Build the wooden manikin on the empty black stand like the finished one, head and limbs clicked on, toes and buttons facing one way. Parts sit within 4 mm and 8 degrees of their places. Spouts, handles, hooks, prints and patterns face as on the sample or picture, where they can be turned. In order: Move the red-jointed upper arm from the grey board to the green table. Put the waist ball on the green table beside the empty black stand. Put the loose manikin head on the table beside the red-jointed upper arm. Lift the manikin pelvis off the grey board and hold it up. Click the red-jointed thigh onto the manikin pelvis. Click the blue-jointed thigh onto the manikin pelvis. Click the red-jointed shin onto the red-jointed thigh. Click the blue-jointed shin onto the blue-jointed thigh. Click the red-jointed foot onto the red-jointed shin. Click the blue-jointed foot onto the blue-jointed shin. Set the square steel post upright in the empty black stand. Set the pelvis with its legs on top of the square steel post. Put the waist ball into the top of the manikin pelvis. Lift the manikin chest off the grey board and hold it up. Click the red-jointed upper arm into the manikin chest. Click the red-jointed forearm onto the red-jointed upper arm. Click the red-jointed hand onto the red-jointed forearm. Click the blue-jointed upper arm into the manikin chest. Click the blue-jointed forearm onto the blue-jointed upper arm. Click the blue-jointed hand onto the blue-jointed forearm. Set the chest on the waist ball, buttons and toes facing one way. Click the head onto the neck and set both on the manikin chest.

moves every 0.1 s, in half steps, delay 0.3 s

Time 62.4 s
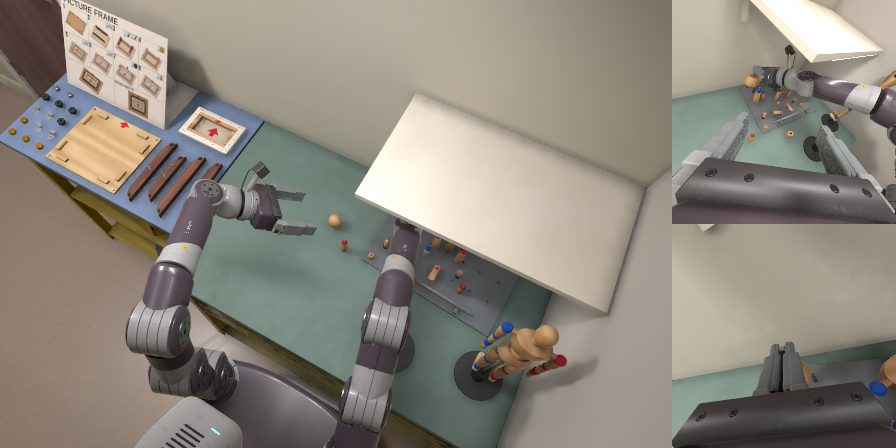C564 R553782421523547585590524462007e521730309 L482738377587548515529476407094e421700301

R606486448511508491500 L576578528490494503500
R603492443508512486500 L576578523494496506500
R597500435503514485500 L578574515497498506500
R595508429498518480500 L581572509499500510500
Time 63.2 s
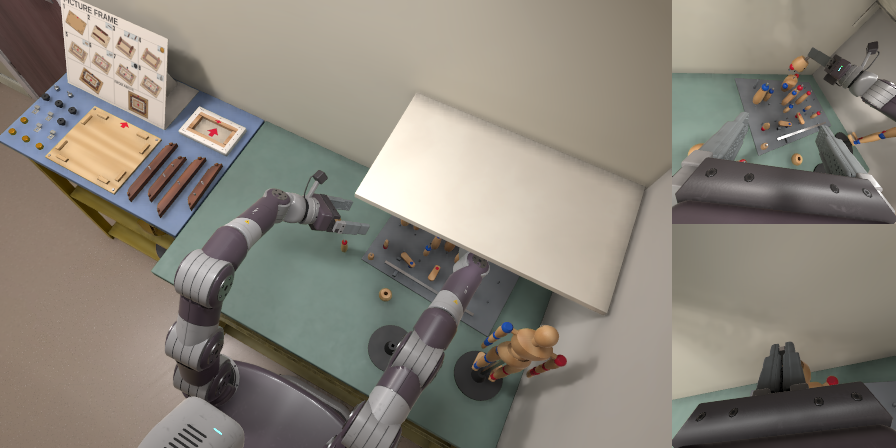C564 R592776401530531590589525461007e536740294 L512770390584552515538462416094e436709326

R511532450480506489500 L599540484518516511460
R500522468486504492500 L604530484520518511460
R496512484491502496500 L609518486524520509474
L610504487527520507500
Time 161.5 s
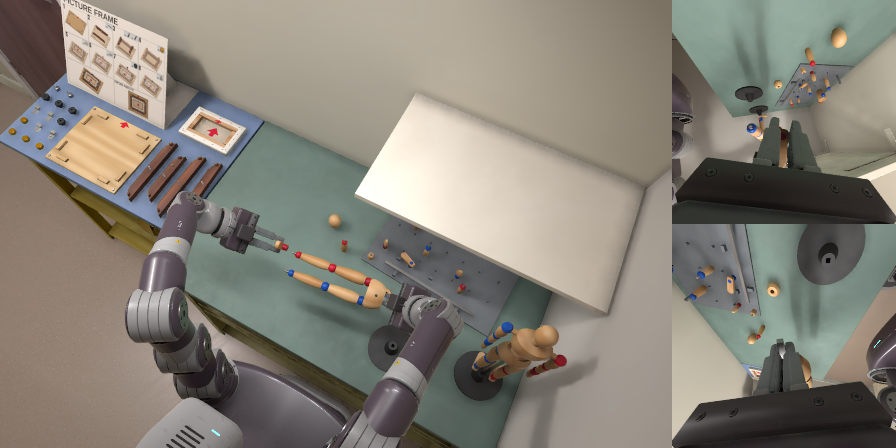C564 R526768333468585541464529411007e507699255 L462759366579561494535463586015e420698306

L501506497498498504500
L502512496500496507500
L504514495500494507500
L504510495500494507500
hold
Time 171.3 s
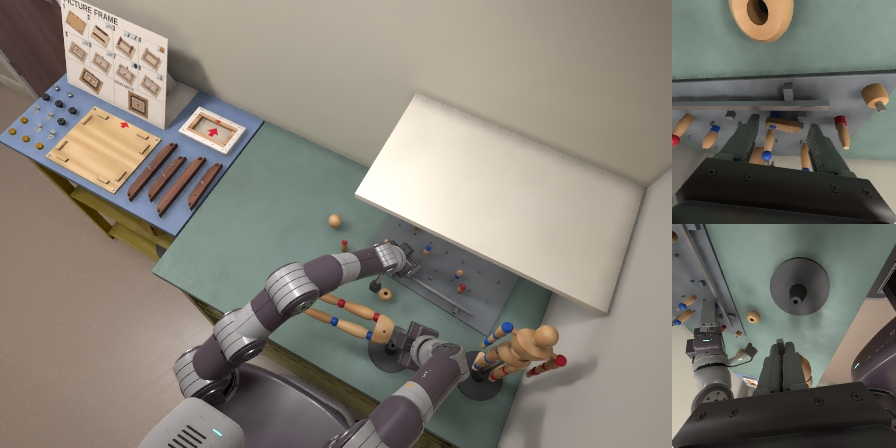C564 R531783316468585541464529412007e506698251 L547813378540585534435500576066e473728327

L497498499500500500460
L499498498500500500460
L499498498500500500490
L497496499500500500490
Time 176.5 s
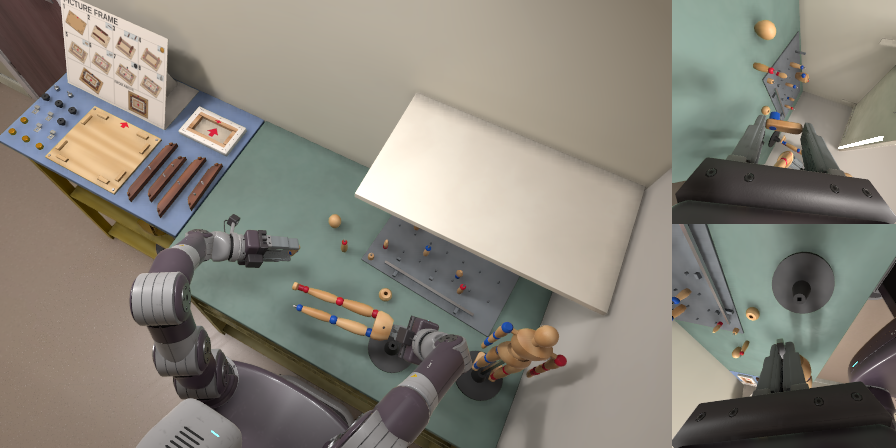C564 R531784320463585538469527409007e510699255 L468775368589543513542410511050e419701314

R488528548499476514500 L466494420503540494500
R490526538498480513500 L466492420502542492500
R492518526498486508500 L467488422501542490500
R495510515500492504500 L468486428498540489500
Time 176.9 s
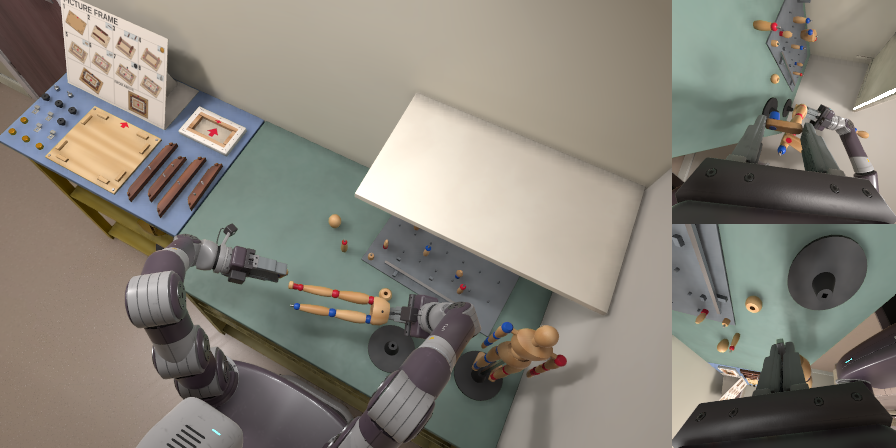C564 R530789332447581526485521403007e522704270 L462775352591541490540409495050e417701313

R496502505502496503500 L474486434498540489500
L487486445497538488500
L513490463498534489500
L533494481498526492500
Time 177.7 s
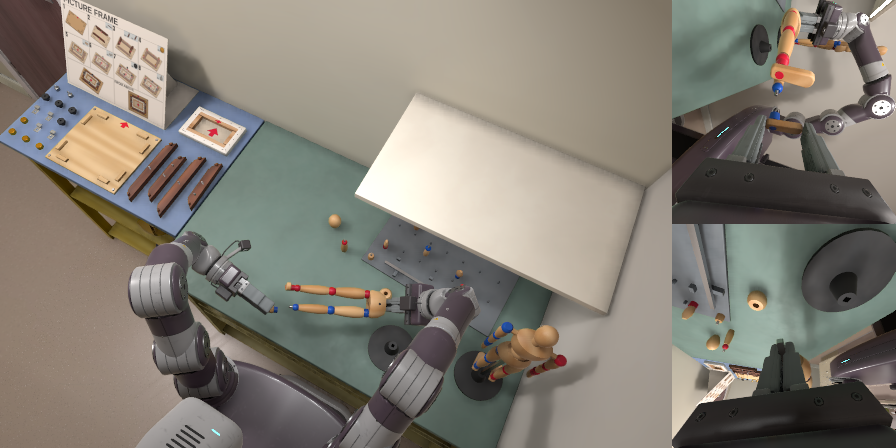C564 R528793337441578520494520402007e528709280 L458772330579528446521404480050e417702318

hold
hold
hold
hold
hold
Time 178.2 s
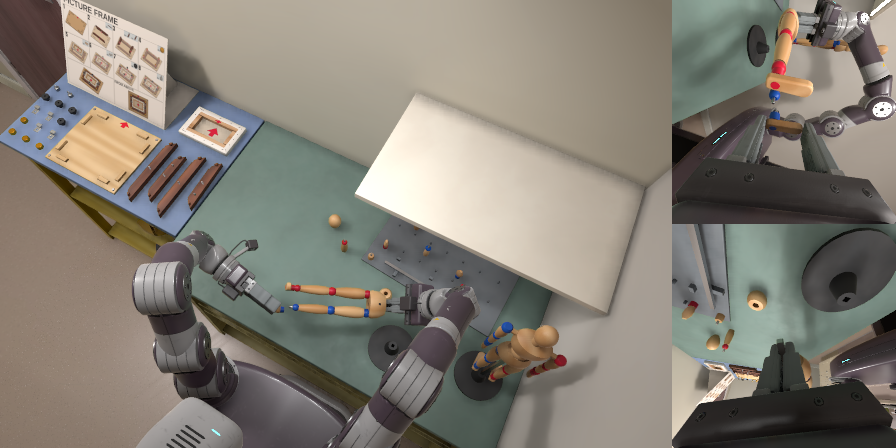C564 R528793337441578520494520402007e528709280 L461772330579528446520404479050e418702319

hold
hold
L501500497
R501496497
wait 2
R499498498498500501500
hold
L498500501
R499498498501500502500 L499502505502500499500
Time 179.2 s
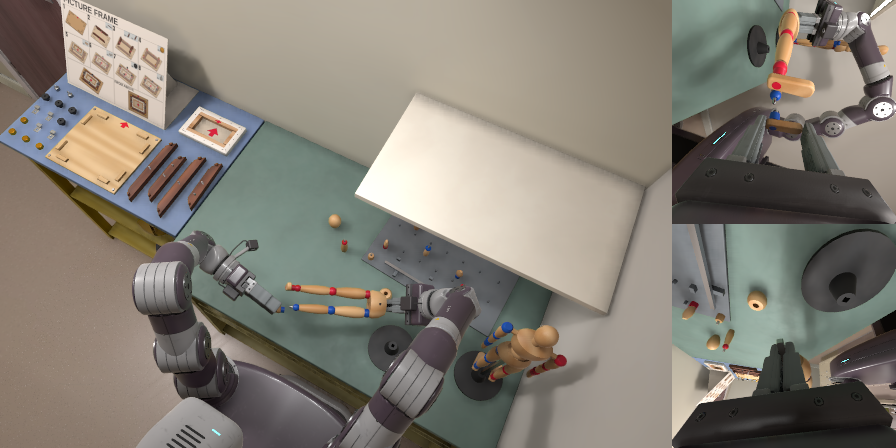C564 R528793337441578520494520402007e528709280 L461772330579528446520404479050e418702319

L501502509
L501502509502498499500
L503502505
L507500500
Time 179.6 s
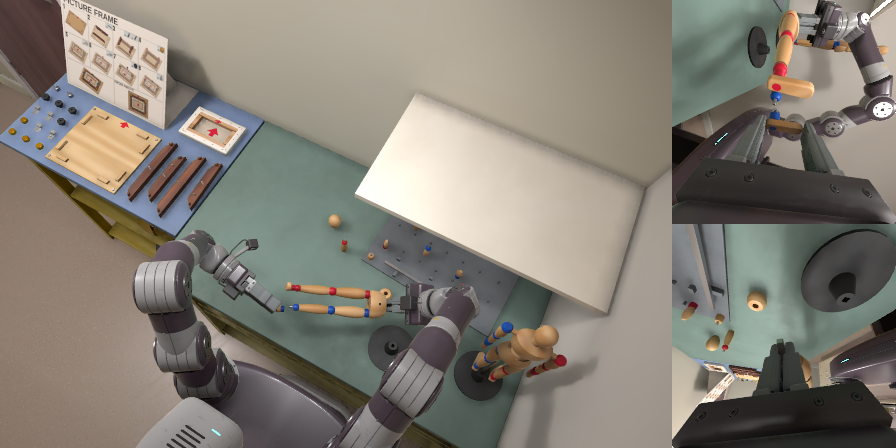C564 R528793337441578520494520402007e528709280 L461772331579528446520404479050e418703319

L512500497
L517502497
L515502498
L511502498
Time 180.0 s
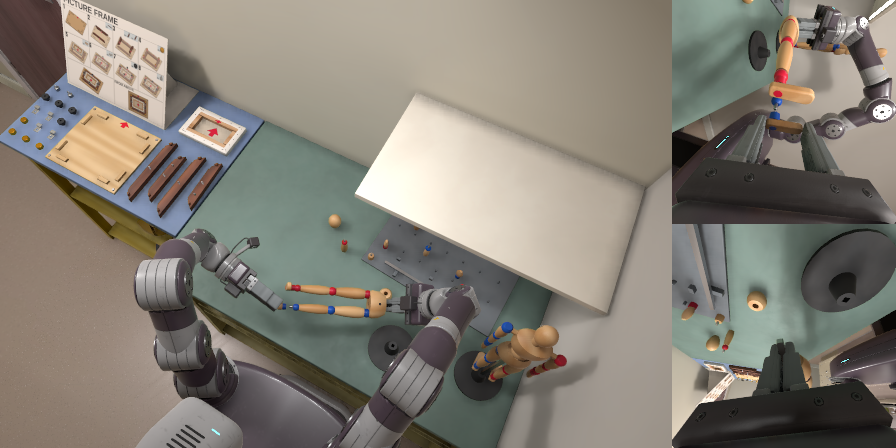C564 R528793337441578520494520402007e528709280 L462773332580528447520404479050e418703321

hold
hold
R494496497 L498496497
L492496498
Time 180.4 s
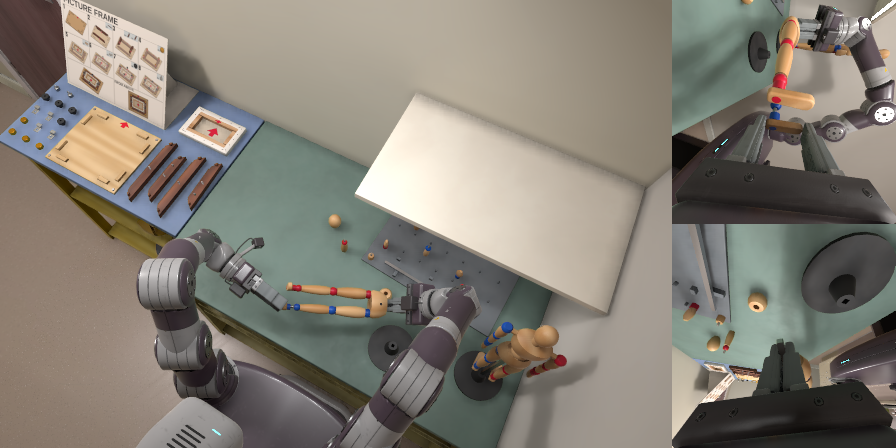C564 R529793337442579520494520402007e528709280 L465774332580529447520404479050e419703321

L489496497
L490496499
hold
L496498498
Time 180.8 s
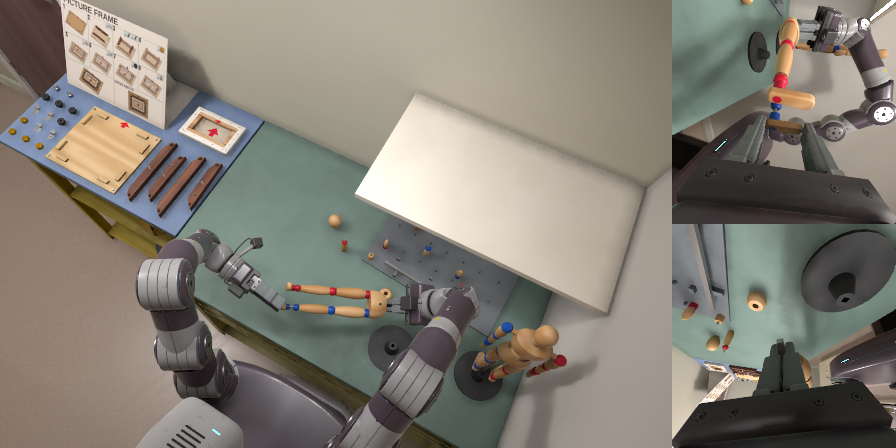C564 R528793337441578520494520402007e528709280 L464773332580529447520404479050e419703321

hold
hold
hold
L500500500499498498500
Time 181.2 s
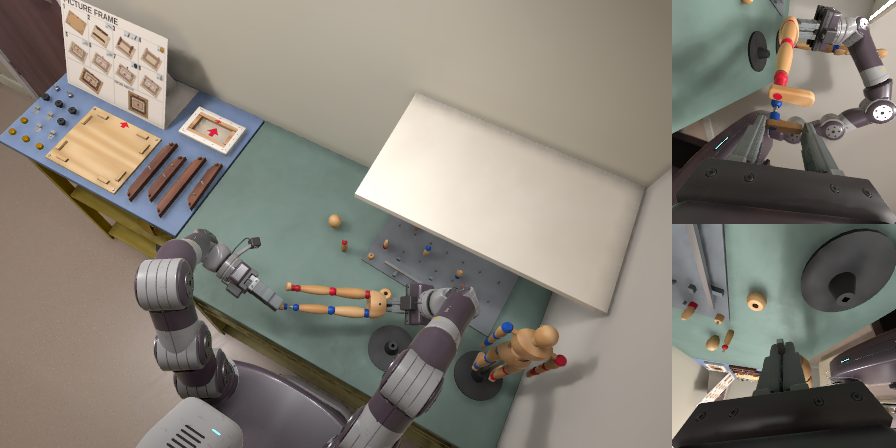C564 R528793337441578520494520402007e528709280 L463773332580528447520404479050e419703321

L500500500498496497500
L504500500
L511502498
L512502497
L510500497
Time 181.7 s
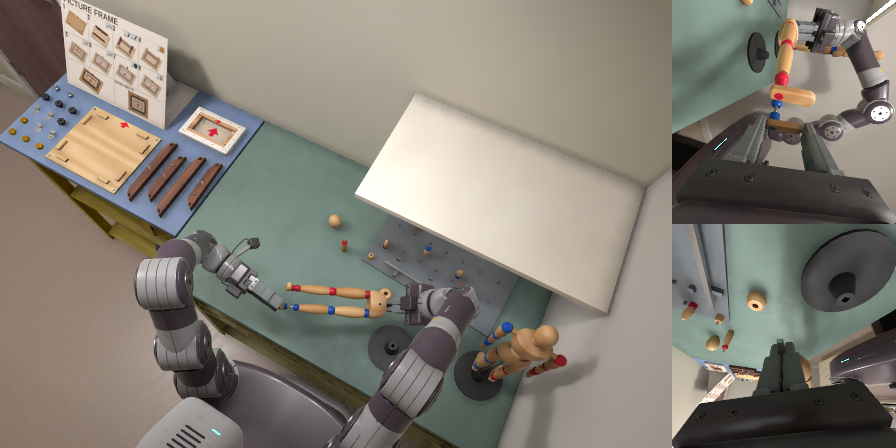C564 R528793337441578520494520402007e528709280 L463773333581527448519404480050e418703321

L505498497
hold
hold
hold
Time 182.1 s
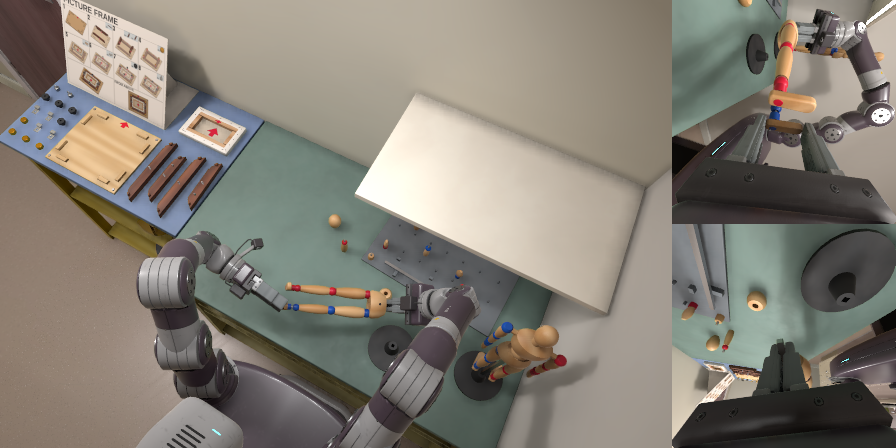C564 R528793337441578520494520402007e528709280 L465774332581527448519404480050e419704322

R497498499 L503500498
R495498499499502503500 L508500498
R495496499500502504500 L510500497499500498500
R492496498 L510500497501498497500
R490496499500502504500 L510500497501498497500
L510500497
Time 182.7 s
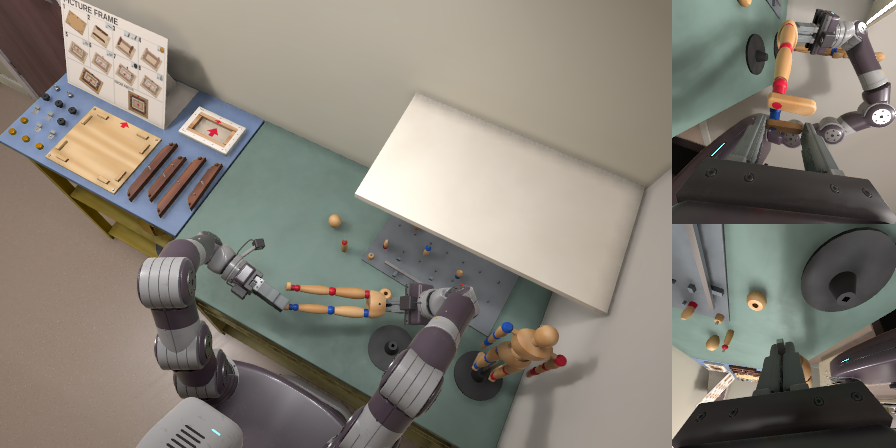C564 R528793337441578520493519402007e528709280 L466774332581527448519404480050e419704322

hold
hold
hold
L503500498
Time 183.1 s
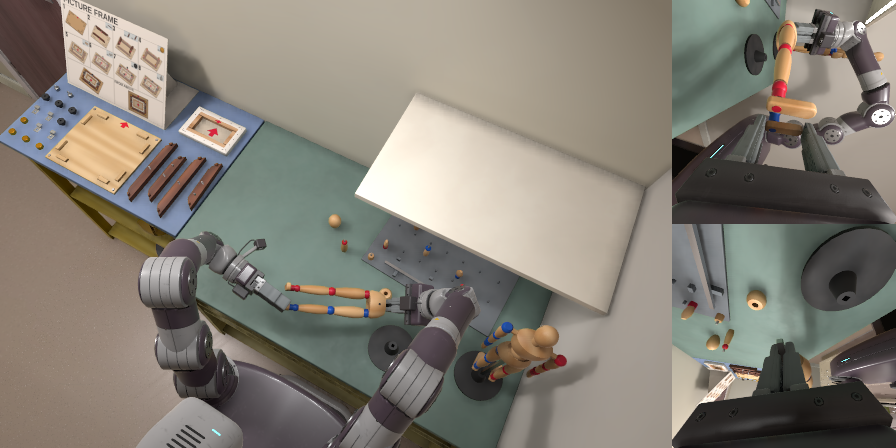C564 R528793337441578520493520402007e528709280 L467774332581526448518404480050e420704322

R495496499499502503500 L502500499
R499496498501500502500 L500500500500500500500
R501496497 L497498499
R502498496500498500500 L495498499501500502500
R503496498 L495498499
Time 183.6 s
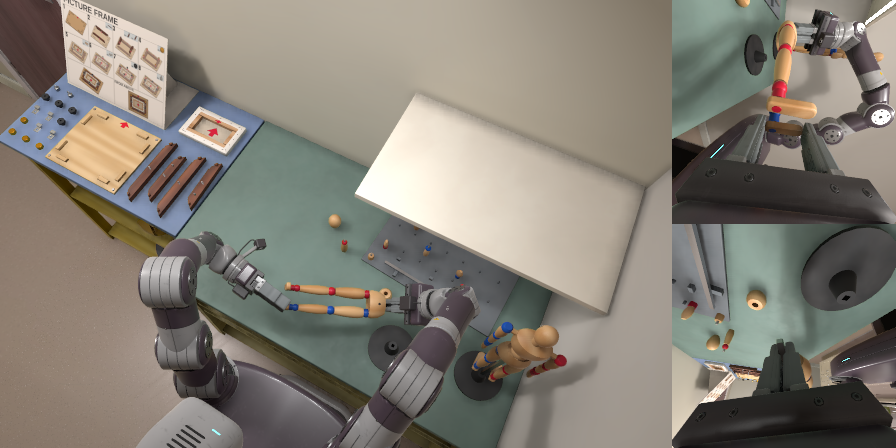C564 R528792337441578520493520402007e527709280 L467774332581526448518404480050e420704322

hold
hold
R503498498
hold
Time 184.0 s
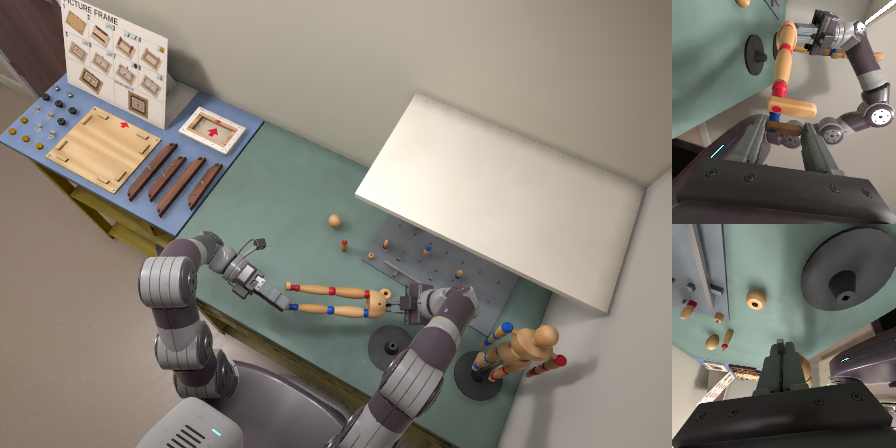C564 R528792337441578519494520402007e528709280 L467774332581526448518404480050e420704322

L495498499499500503517
hold
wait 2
L497498499
L483492510
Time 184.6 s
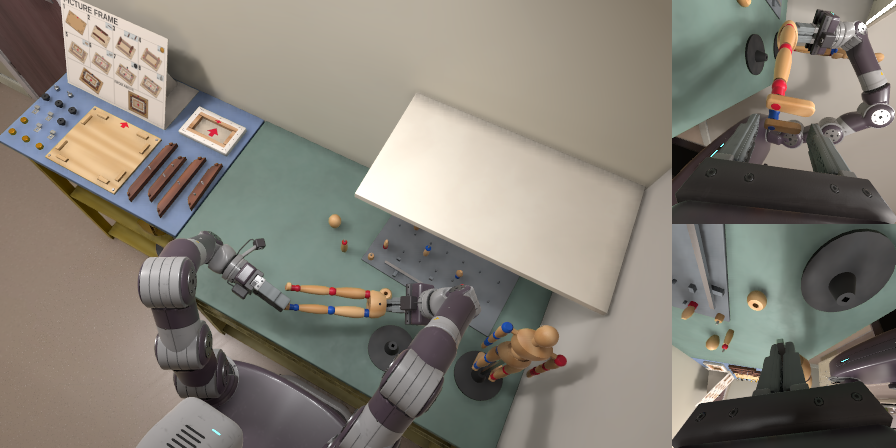C564 R529792337441578519494520402007e528709280 L466774333581527448519404480067e420704322

L466484524502502499500
L467468547505512501500
L478458566509524504500
L503470574517530506500
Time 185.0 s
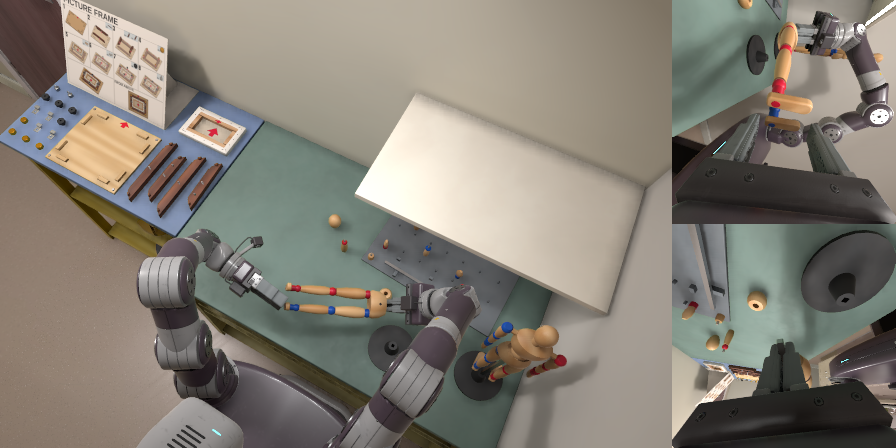C564 R529792337441578519494520402007e528709280 L463772335581527448519404480067e418704322

R499498498501502502500 L523492572524530505500
R494502497501506502500 L539510568528530505500
R484504493503514501500 L548520564529530502500
R477504488503524501500 L562530559531528501500
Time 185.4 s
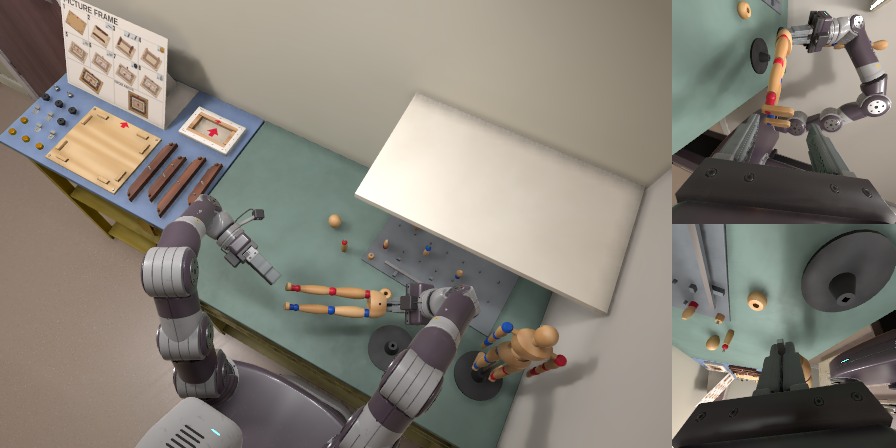C564 R529792337441579519494520402007e528709280 L461767348571535438518407468067e419705327

R474502483502530499500 L570534554531526498500
R476502479500532500500 L578538547531526498500
R480500477501534502500 L584542542532526495500
R486500476499534503500 L590546536533524493500
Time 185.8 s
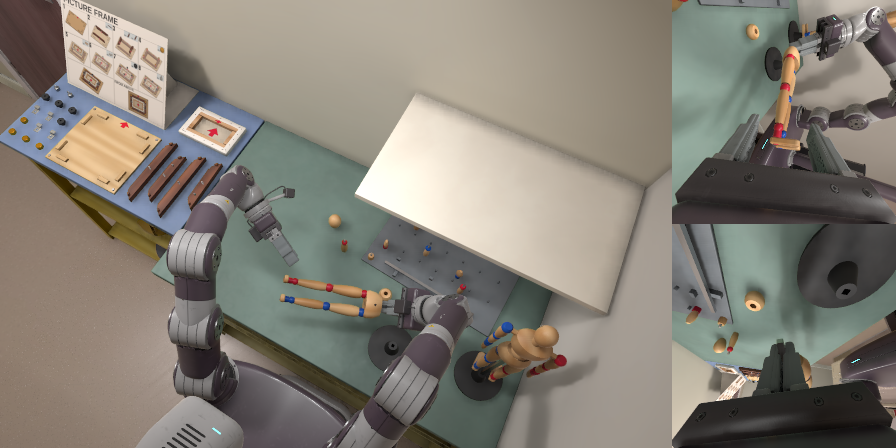C564 R524794336446579530478521405007e523706274 L474772363554551433509417444067e430714341

R490498474499534503500 L596548530532524491500
R495496475499534503500 L600548521532524491500
R499496478499534503500 L603548515532524488500
R506492483499530503500 L605546506531524487500
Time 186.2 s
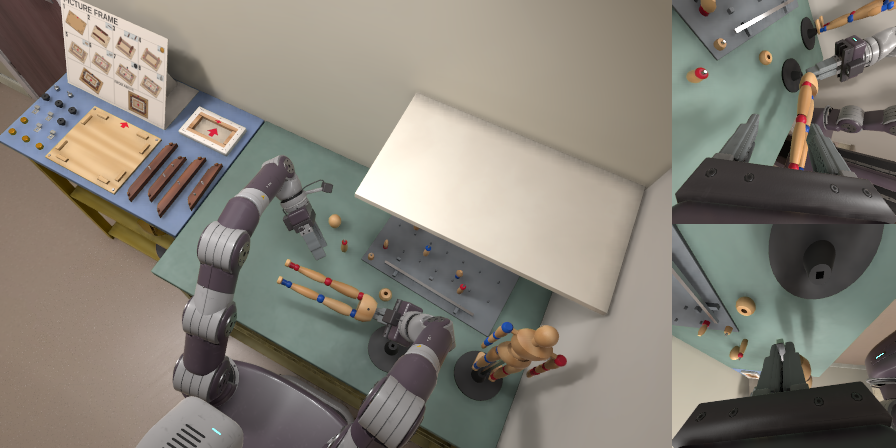C564 R521795332454579541458521412007e518703268 L489780370545562436496430429067e439720346

R511488491499526503500 L608546500531524487500
R515486498502518503500 L612546494532522484500
R515488503501510502500 L614542485531522482460
R509490504 L612538477531522482460
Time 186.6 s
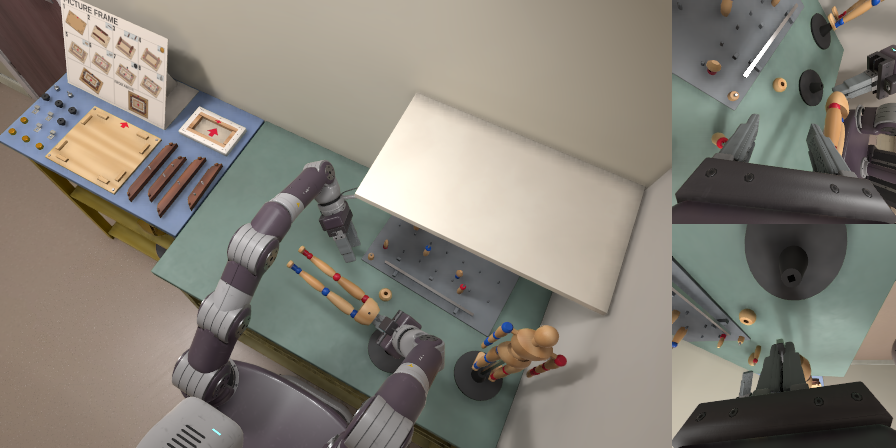C564 R522794328465579550438520424007e512701260 L510790373539572443478447418067e452730349

L611534473530520480466
R497496499503500501500 L611526464529520479500
L608520459529518479500
L599510455527514478500
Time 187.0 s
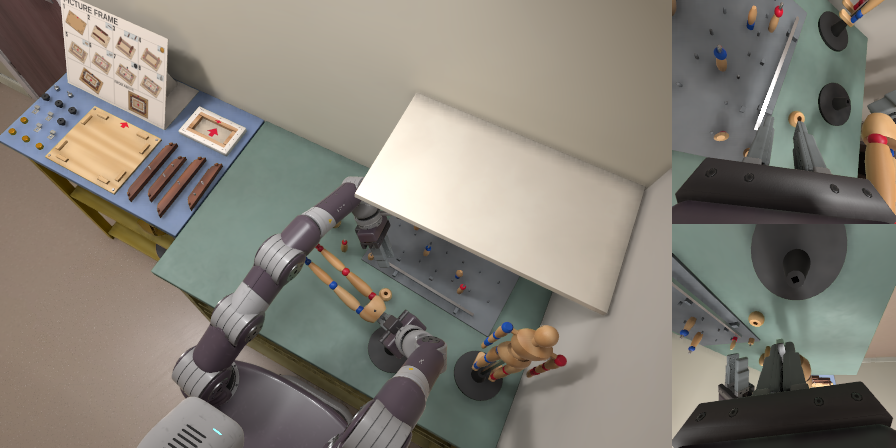C564 R525792329468579552433519429007e511700258 L534799370539579453459469414027e465738347

L586502457523510480500
L562500467516506484500
L535504477508502491500
R497498499 L514502488
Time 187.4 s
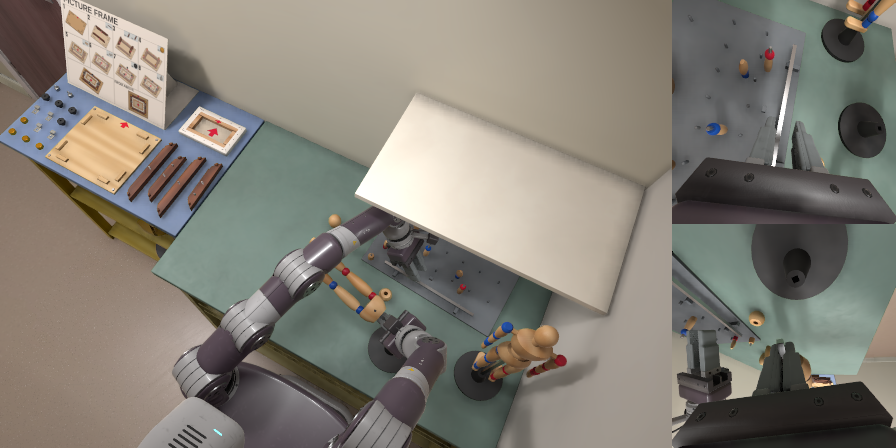C564 R525792329468579552433520429007e511700258 L555802362545582463446492416025e475744341

L503500494
hold
hold
hold
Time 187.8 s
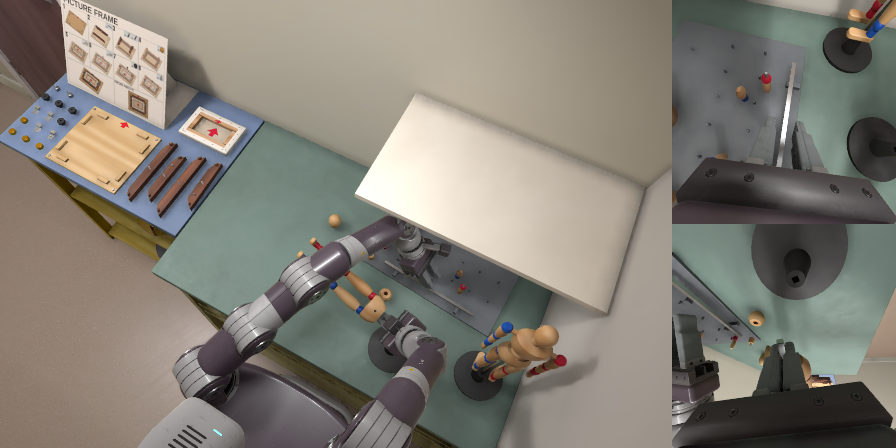C564 R525793329468579552433520429007e511700258 L562803358549581467445499417025e479744337

hold
hold
R496496500 L497498499
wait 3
L506508490
L517520481502500499500
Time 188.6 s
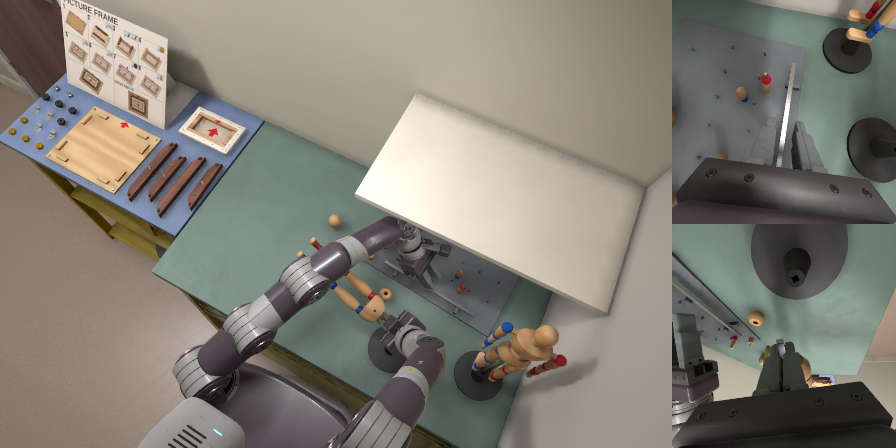C564 R525792329468579552433520429007e511700258 L562803358549581467445499417025e479744337

L525530474
L526532473
L524530477
L519528485
L515520489501500497500
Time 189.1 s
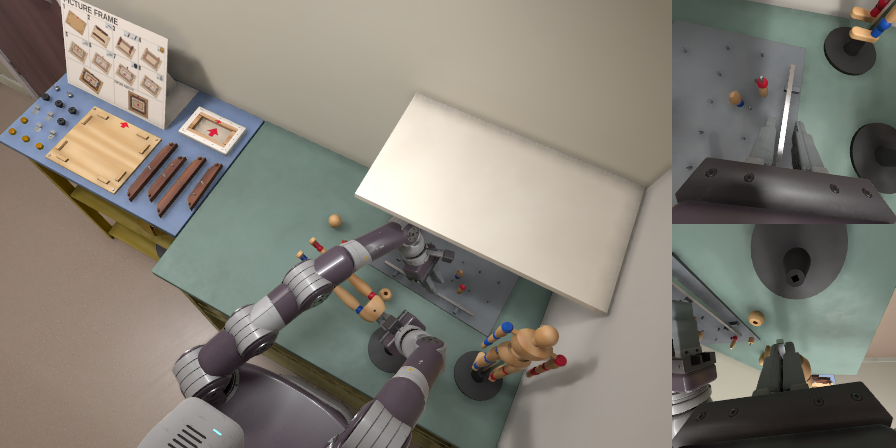C564 R525792329468579552433520429007e511700258 L566808354549581468445500417025e482748335

L509514492
L503506494
hold
L497498499
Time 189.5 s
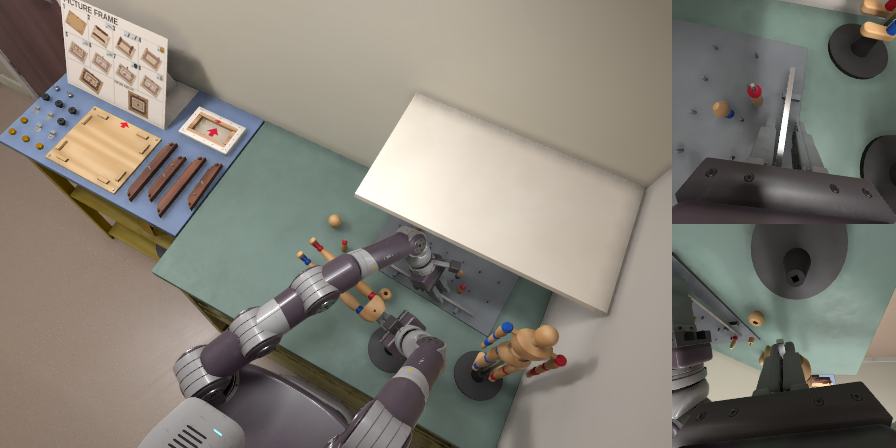C564 R525792329468579552433520429007e511700258 L570813352549581468445500417025e484751334

hold
L496498500500500500475
hold
hold
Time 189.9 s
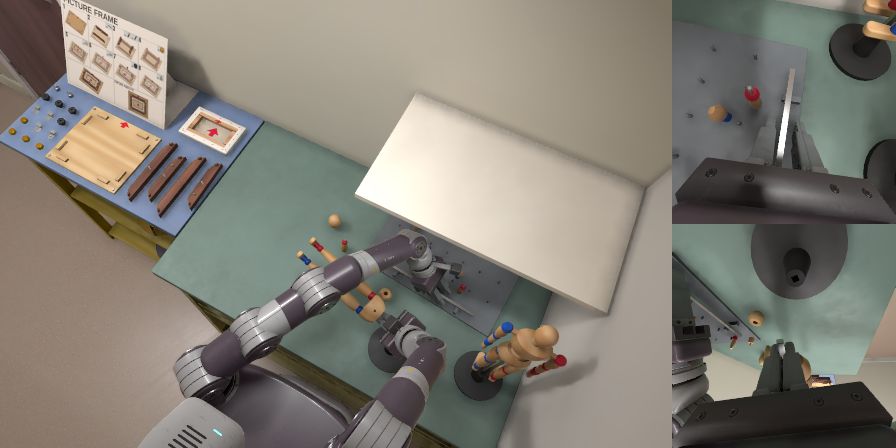C564 R525792329468579552433520429007e511700258 L570814351550581468445501417025e485752334

hold
L499490498
L499478498
L497466499
L496458500
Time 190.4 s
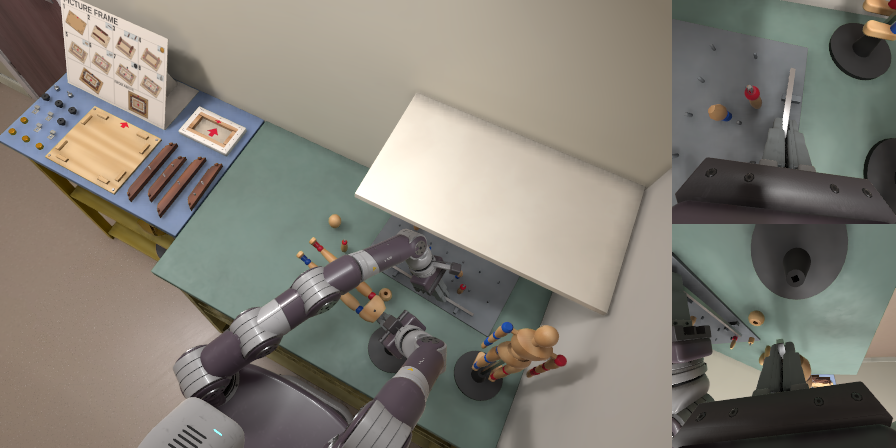C564 R525792329468579552433520429007e511700258 L570814351549581468445501417007e484752334

L496458500
L497466499
L497478499
hold
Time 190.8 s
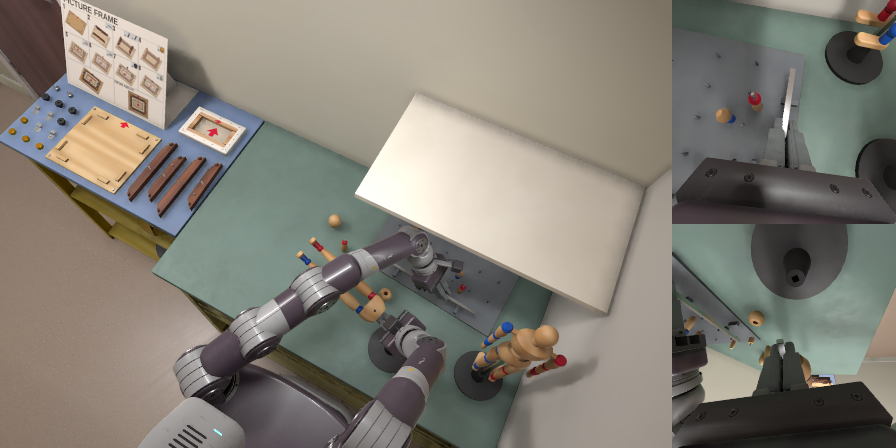C564 R525792329468579552433520429007e511700258 L570809351550581468445501417007e484750334

hold
hold
L485492506496498505500
L472488519492494509500
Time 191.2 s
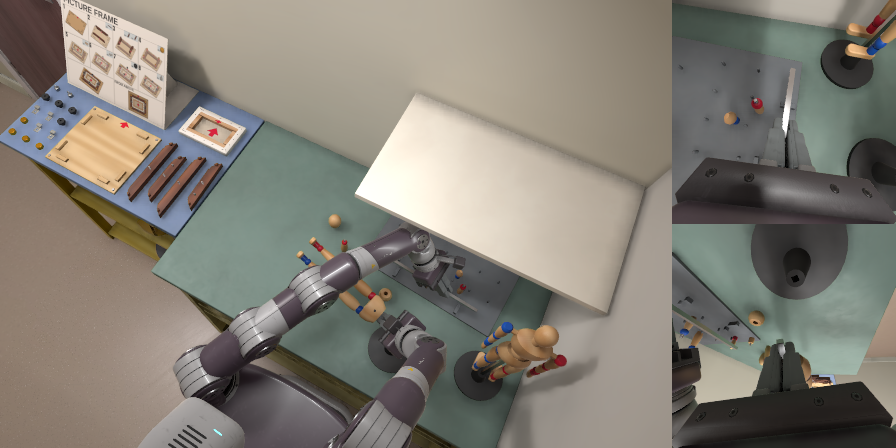C564 R525792329468579552433520429007e511700258 L570804351549581468445501417007e483748334

L455480546485486506500
L445474569482480501500
L438466581484478493500
L440462580489476488500
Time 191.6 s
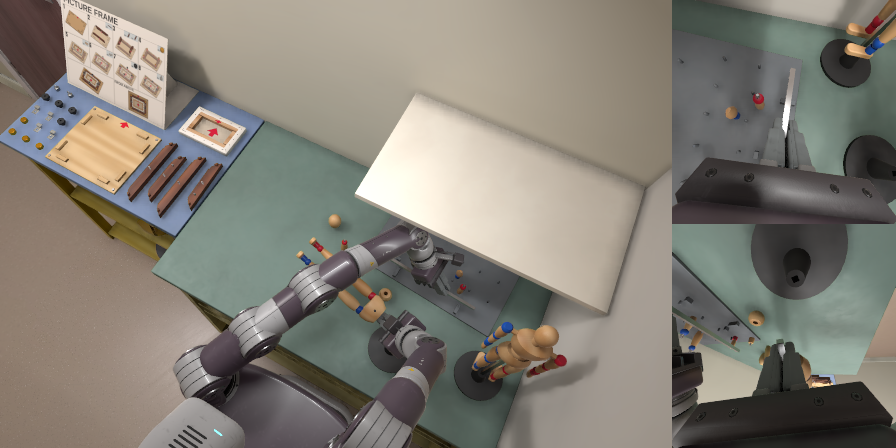C564 R525792329468579552433520429007e511700258 L568803353548581466446496416007e483749335

L440454580491474484500
L436454578493472483500
L433452576495470482500
L428454571497468483500
